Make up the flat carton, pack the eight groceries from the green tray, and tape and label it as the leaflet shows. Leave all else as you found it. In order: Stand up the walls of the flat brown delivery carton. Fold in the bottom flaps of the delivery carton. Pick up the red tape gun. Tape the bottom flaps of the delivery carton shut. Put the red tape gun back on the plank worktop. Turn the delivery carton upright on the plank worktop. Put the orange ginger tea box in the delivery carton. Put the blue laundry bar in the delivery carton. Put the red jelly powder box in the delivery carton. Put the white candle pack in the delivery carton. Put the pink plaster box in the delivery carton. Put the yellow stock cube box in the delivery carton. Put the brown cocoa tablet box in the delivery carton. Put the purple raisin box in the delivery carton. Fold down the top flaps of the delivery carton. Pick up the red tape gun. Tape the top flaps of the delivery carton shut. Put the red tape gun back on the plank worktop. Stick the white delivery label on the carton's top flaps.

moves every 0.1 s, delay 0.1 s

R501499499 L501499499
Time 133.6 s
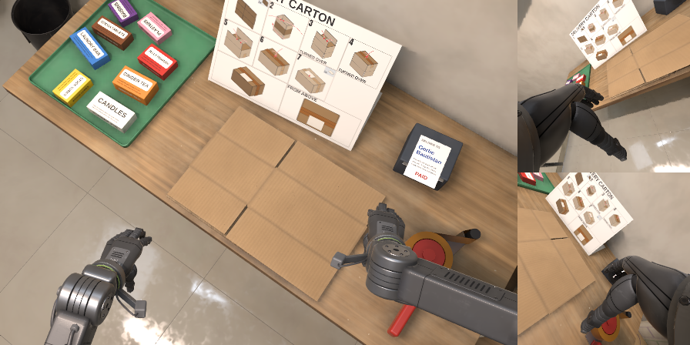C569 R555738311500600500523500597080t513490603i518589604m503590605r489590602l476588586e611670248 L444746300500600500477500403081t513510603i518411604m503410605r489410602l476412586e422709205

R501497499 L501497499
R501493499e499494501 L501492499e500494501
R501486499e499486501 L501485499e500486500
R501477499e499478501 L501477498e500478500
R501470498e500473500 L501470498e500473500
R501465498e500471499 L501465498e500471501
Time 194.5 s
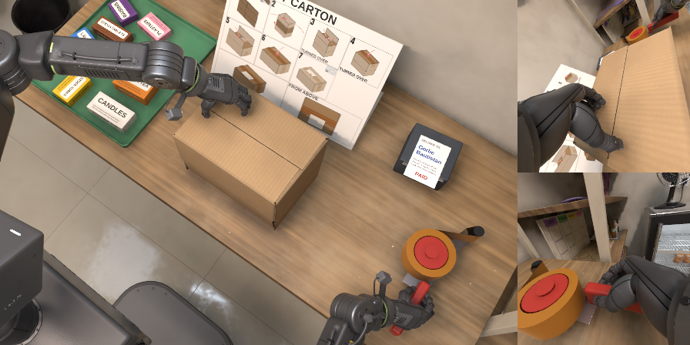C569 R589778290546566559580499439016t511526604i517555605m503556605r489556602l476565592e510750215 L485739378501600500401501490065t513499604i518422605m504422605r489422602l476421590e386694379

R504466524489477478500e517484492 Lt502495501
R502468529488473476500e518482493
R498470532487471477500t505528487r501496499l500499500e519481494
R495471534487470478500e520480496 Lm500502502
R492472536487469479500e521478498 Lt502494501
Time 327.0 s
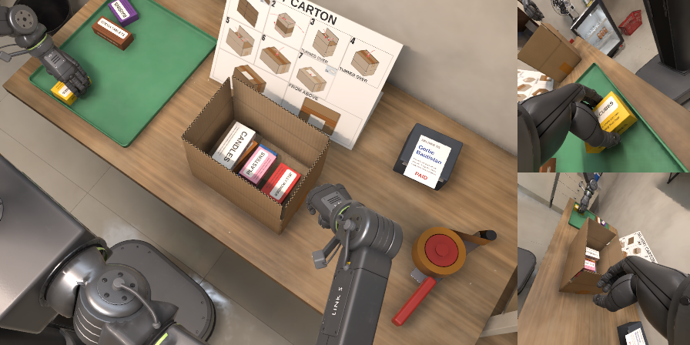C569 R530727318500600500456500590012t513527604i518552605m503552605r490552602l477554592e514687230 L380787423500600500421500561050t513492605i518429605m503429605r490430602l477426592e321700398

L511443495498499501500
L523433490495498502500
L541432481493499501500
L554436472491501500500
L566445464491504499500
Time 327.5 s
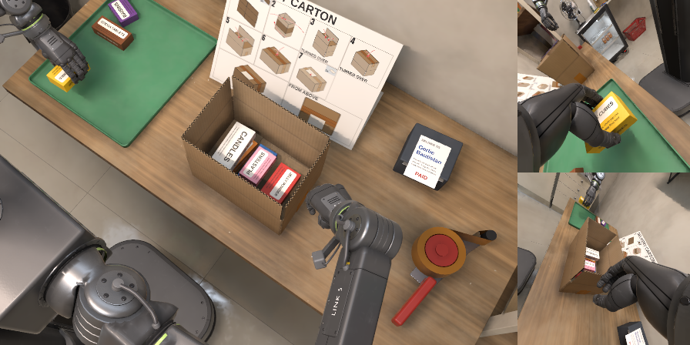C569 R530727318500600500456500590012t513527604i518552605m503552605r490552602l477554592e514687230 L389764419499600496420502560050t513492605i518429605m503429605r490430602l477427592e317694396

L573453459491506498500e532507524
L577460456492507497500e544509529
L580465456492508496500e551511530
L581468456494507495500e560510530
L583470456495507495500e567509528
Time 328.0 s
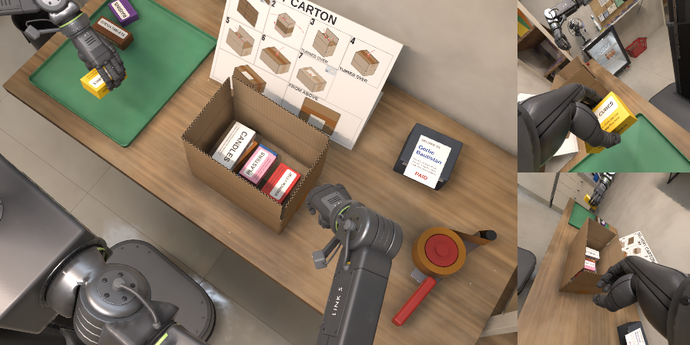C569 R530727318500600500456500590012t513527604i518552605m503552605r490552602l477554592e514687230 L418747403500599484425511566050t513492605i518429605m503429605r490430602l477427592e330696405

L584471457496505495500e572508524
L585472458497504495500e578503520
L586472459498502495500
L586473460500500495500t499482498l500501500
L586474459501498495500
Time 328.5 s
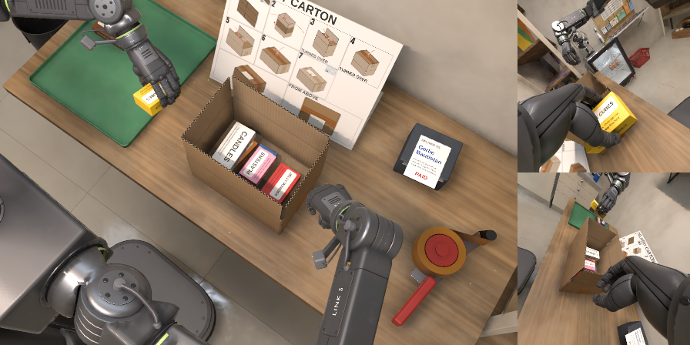C569 R530727318500600500456500590012t513527604i518552605m503552605r490552602l477554592e514687230 L452736386504598480431517570050t513492605i518429605m503429605r490430602l477427592e358698414

L586476458502497495500e584488494
L587477458503495495500e583484487
L587480457505494495500e584481479
L587485456507493497500e583481470
L585493457509491499500e583478461
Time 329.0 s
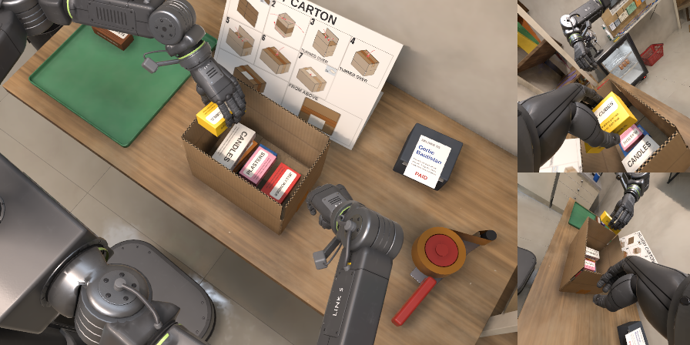C569 R530727318500600500456500590012t513527604i518552605m503552605r490552602l477554592e514687230 L486727370509598484428518567050t512492605i518429605m503429605r490430602l477428592e391694411

L575509462511490505500
L562527469513490510500
L540545479511492509500
L522558488
L509565495
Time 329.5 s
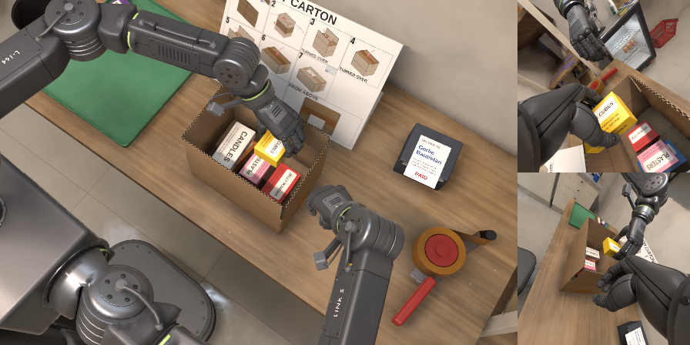C569 R531727318499600500456500590012t513527604i518552605m503552605r490552602l477554592e514687230 L512735357500600498420501560050t512492605i518429605m503429605r490430602l477428592e421688394

L503568498
L502569499
L502570498
L502571497
L501568497
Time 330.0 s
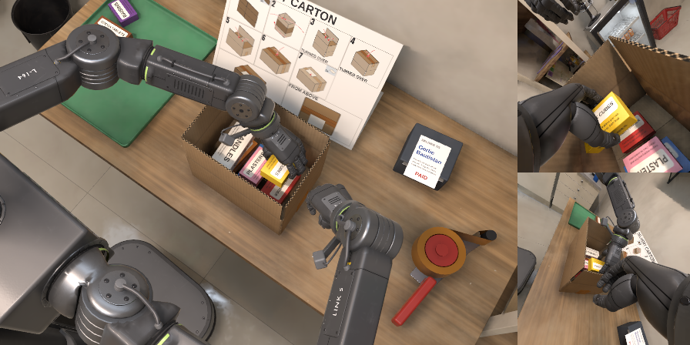C569 R530727318500600500456500590012t513527604i518552605m503552605r490552602l477554592e514687230 L514761356500600499419500559050t512492605i518429605m503429605r490430602l477428592e425703388

L500553498
L499537499
L499523500
L499516500t500486499i499507500m500504500l500501500
L498510500t500495500i500503500m500501500r500501500l500501500
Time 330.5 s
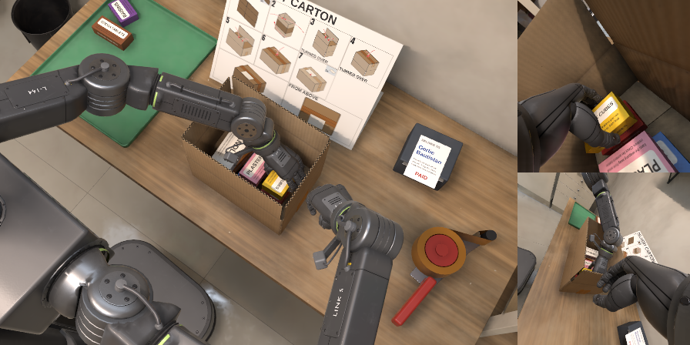C569 R530727318500600500456500590012t513527604i518552605m503552605r490552602l477554592e514687230 L515779355500600500419500559050t512492605i518429605m503429605r490430602l477428592e426715380

L498505500t500501500i500499500m500499500r500499500l500499500
Lt500501500m500499500r500498500
Lt500502500i500498500m500498500r500498500
Lt500502500i500497500m500497500r500497500l500499500
Lt500505500i500495500m500495500r500495500l500497499
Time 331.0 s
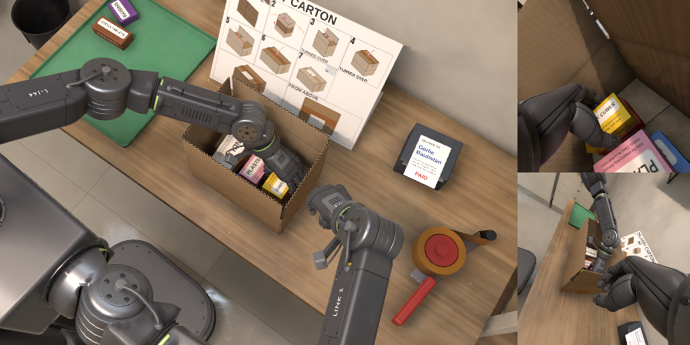C569 R530727318500600500456500590012t513527604i518552605m503552605r490552602l477554592e514687230 L515781355500600500419500559055t512495605i518427605m503427605r490428602l477427592e427717379

Lt500504500r500495500
hold
Ll500499500
L498497500
L498485500
L498468500l500499500
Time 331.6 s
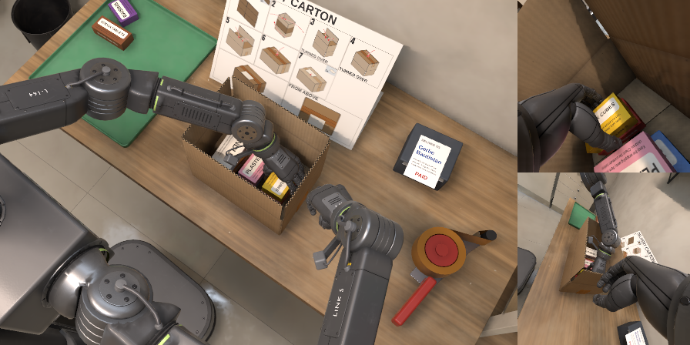C569 R530727318499600500456500590012t513527604i518552605m503552605r490552602l477554592e514687230 L515781355500600500419500559063t512499605i518423605m503423605r489423602l477424591e427717379

L497443501e498468521
L496422501l499498499e497455525
L494408502e497448525
L493402503e496446521
L490401505e493448518
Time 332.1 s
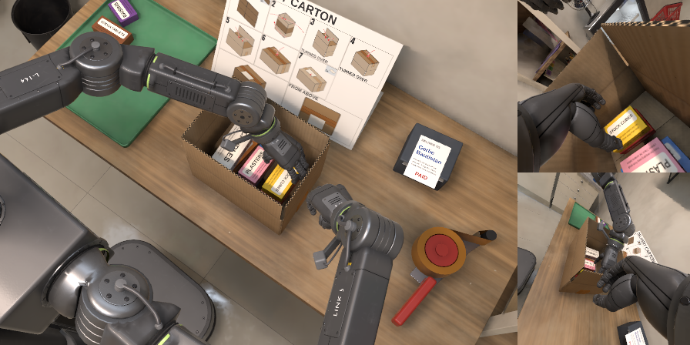C569 R530727318499600500456500590012t513527604i518552605m503552605r490552602l477554592e514687230 L515760356501600500419501559064t512499605i518423605m503423605r489423602l477423591e425704387

L483406510e488450519
L464428523
L445456538499499501500
L436483554499492503500
L436501564498485504500e433499540
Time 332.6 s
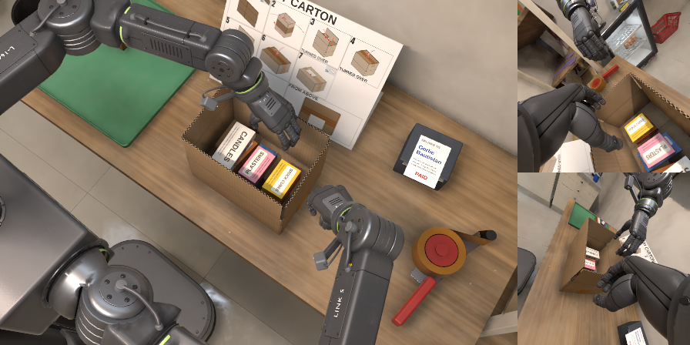C569 R530727318499600500456499590012t513527604i518552605m503552605r490552602l477554592e514687230 L506728362501600501419501559064t512499605i518423605m503423605r489422602l477424591e416687398

L438513567498478505500e434500533
L439519567498475505500e432502528
L439522565497473505500e431503522
L438525565497472504500
L438527565498471503500
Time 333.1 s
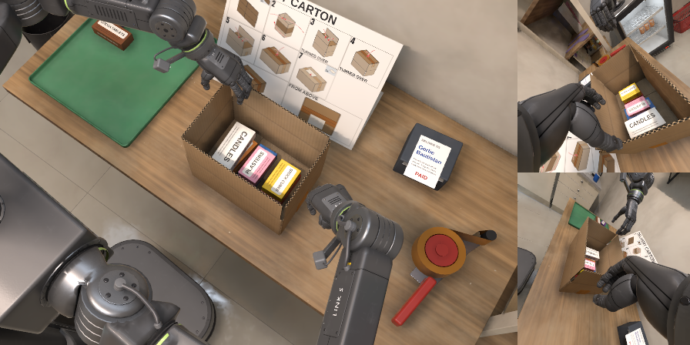C569 R530727318499600500456499590012t513527604i518552605m503552605r490552602l477554592e514687230 L482731388497600498406498535064t512499605i518423605m503423605r489422602l477424591e389687413

L438529564499471502500
L438531563500471502500
L439533561500471502500e442509497
L439534560501470501500e447508494
L438535559502470501500e449508491
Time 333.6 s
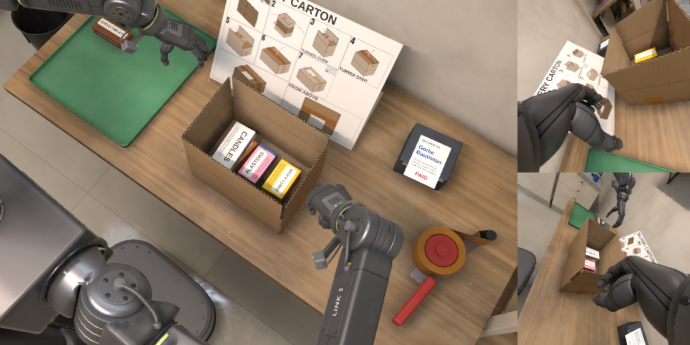C569 R530727318499600500456500590012t513527604i518552605m503552605r490552602l477554592e514687230 L458743414496600494400495495064t512499605i518423605m503423605r489422602l477424591e363691415

L437535558502470501500e455506490
L436536557502471501500
L437535557502471500500
L440534553503472500500
L456524538503479500500
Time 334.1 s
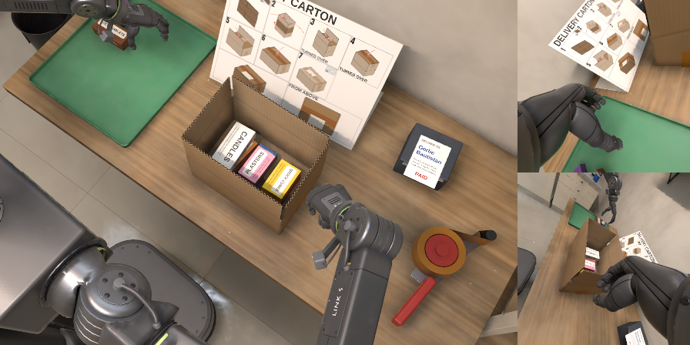C569 R530727318499600500456500590012t513527604i518552605m503552605r490552602l477554592e514687230 L434757437497600494410495456064t512499605i518423605m503423605r489422602l477424591e344694411

L474514521
hold
hold
L499499500
L499499500500500500500
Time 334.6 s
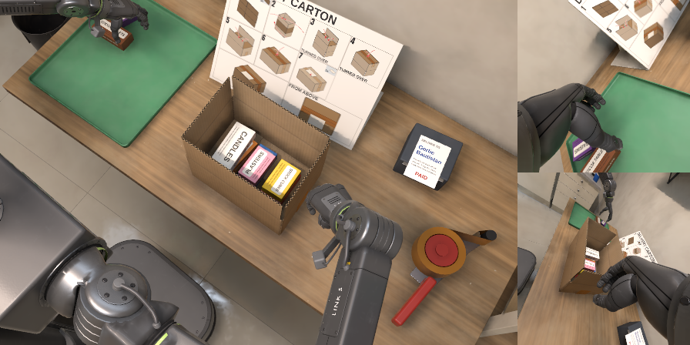C569 R530727318500600500456500590012t513527604i518552605m503552605r490552602l477554592e514687230 L423763447498600496420496440064t512499605i518423605m503423605r489422602l477424591e339696409

hold
hold
hold
L480510516501491500500
L461520533502482499500
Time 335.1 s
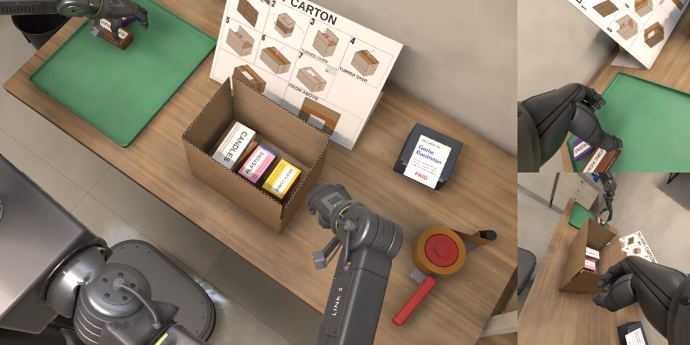C569 R530727318500600500456500590012t513527604i518552605m503552605r490552602l477554592e514687230 L423763447498600496420496440064t512499605i518423605m503423605r489422602l477424591e339695409

L442529547503475499500
L438530548504474499500
L451522535503481500500
L471512519502489500500
hold
